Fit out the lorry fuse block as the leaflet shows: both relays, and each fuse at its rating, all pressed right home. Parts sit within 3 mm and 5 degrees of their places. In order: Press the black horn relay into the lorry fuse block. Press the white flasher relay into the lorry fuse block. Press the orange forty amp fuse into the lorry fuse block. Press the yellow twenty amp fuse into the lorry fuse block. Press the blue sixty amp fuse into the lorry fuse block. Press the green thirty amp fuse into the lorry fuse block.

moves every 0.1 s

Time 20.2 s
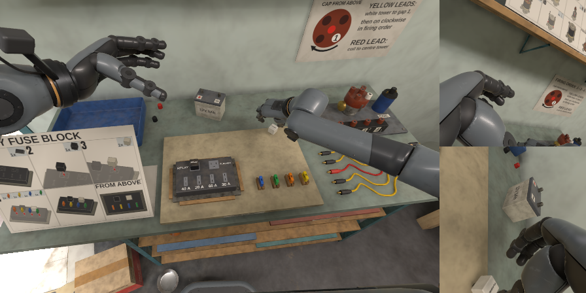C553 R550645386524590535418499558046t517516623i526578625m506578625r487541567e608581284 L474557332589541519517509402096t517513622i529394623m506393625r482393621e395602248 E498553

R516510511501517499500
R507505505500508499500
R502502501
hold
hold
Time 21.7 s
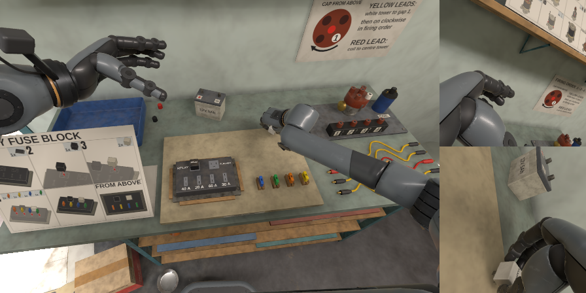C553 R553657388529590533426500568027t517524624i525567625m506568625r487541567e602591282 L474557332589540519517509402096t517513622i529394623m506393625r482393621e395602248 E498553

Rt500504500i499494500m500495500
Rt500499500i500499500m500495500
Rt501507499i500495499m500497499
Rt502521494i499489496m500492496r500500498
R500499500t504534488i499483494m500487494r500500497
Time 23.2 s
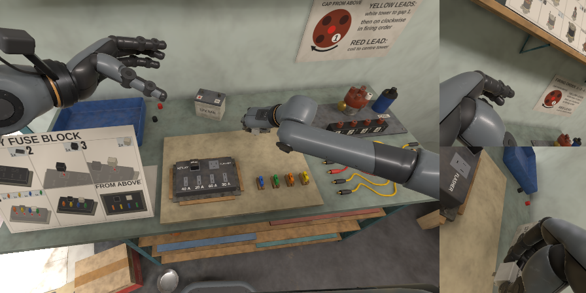C553 R533640371515589543406500535022t516526623i525564625m506565625r487542557e610579282 L474557332589540519517509402096t517513622i529394623m506393625r482393621e395602248 E498553

R460501468500484501500
R461501469500485500500
R461501469500485500500
R461501469500484500500
R461503469500484501500
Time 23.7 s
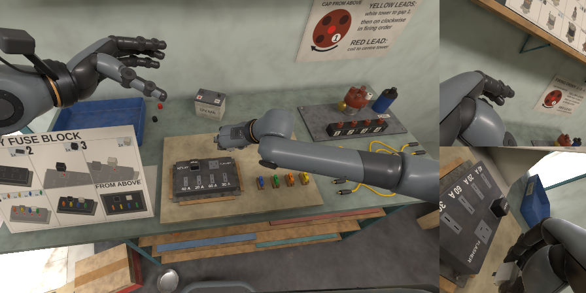C553 R508641352500589546400499502022t516526623i525564625m506565625r486542557e607581285 L474557332589540519517509402096t517513622i529394623m506393625r482393621e395602248 E498553

R464505471499486501500
R472504478499489500500
R481502485500493500500
R491502492500496500500
hold
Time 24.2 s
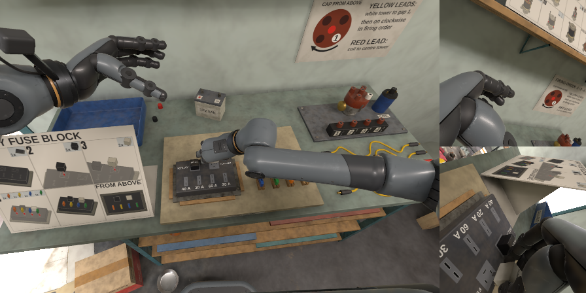C553 R497643343493589545401499487022t516526623i525564625m506565625r486542557e602583288 L474557332589540519517509402096t517513622i529394623m506393625r482393621e395602248 E498553

R500500500
hold
hold
R499503498499504500500
R499506496499507499500
R499507497499505499500
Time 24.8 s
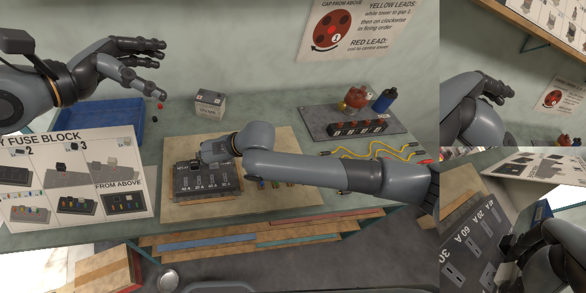C553 R497644342495590544400499491022t516526623i525564625m506565625r486542557e601586287 L474557332589540519517509402096t517513622i529394623m506393625r482393621e395602248 E498553

R499505499
R500505500
R501504500
R500504500t507535485
R500504500
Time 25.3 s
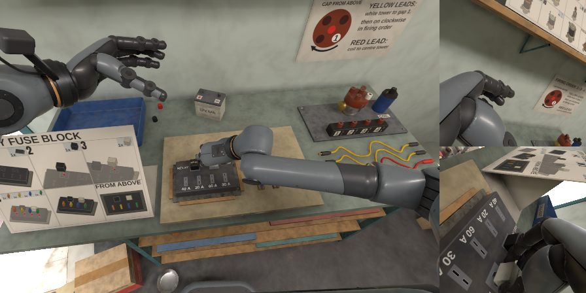C553 R497646342497590544400500494022t516526623i525564625m506565625r486542557e601587286 L474557332589540519517509402096t517513622i529394623m506393625r482393621e395602248 E498553

hold
hold
R500503500
hold
hold
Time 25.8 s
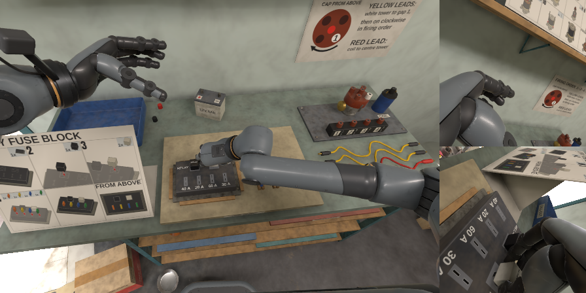C553 R496647342497590544400500493022t516526623i525564625m506565624r486542557e600588287 L474557332589540519517509402096t517513622i529394623m506393625r482393621e395602248 E498553

R500500500
R500497500500500500500
R499497501501500500500
R499498502
hold
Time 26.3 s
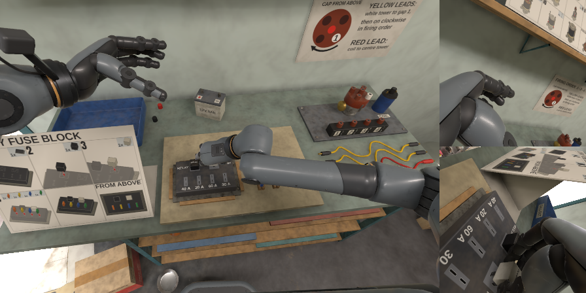C553 R496646343497589545400500493022t518526623i525564625m506564624r486542557e600587287 L474557332589540519517509402096t517513622i529394623m506393625r482393621e395602248 E498553

R500500500
R500502500
R500503500
R500505500
R500507500
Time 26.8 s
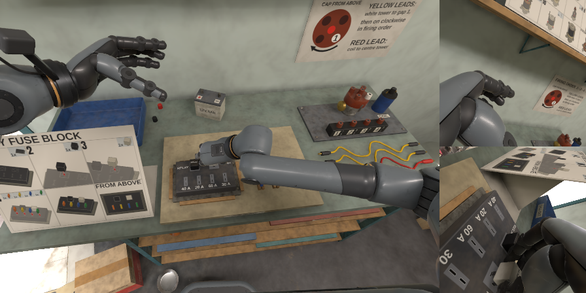C553 R496646343497589545400500493022t517526623i525564625m506564624r486542557e600588287 L474557332589541520517509402096t517513622i529394623m506393625r482393621e395602249 E498553

hold
hold
R500507500t505535486i498480492
hold
R501506500
R501502500500500500500
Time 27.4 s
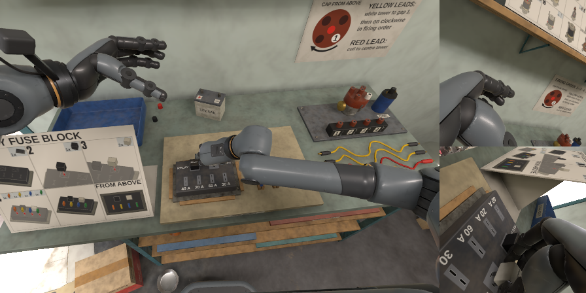C553 R496646343497589545400500493022t516526623i525564625m506564624r486542557e600588287 L474557332589540520517509402096t517513622i529394623m506393625r482393621e395602249 E498553

R500497500
R501497499502499499500
R502498498503497499500
R502500498502498499500
R500500499
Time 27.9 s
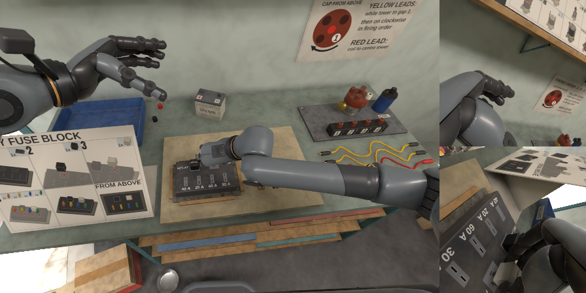C553 R497645343497588548400501491022t517526623i525564625m506564624r486542557e601587286 L474557332589540519517509402096t517513622i529394623m506393625r482393621e395602248 E498553

R499502499
R500504500
R500505500
R501505500
hold
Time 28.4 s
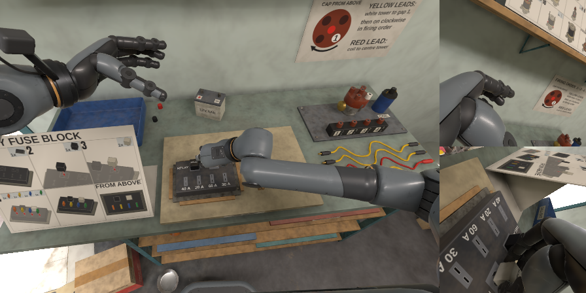C553 R496647342497588548400501491022t517526623i525564625m506564624r486542557e601588286 L474557332589541519517509402096t517513622i529394623m506393625r482393621e394602249 E498553

hold
hold
R500499500
R500496500
R499496502499500499500
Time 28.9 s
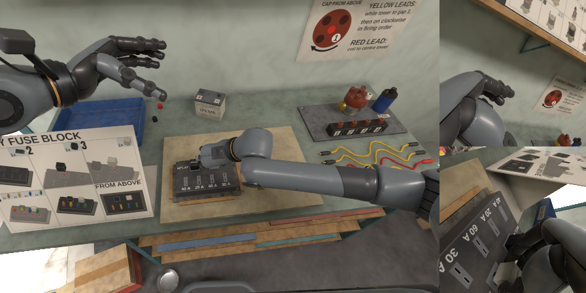C553 R496646342497588548400501491022t517526623i525564625m506564624r486542557e601588286 L474557332589540519517509402096t517513622i529394623m506393625r482393621e395602248 E498553

R498497503498499498500
R498499502498499498500
R500501501
R500503500
R500504499
